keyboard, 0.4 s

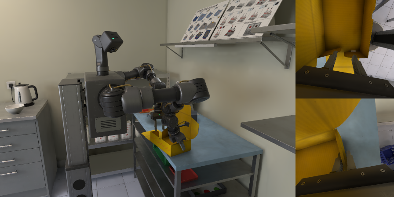R 203 589 1093, 40 90 18, 45 -1 -90, 13. L 76 549 1291, 3 99 -14, -95 -1 -31, 46. Base. Camera 1479, 0 25 97, 100 1 0

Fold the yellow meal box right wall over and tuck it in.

R> d1 f8 w1 q2 x8 L> a29 r17 w35 k3 q27 j3 x46
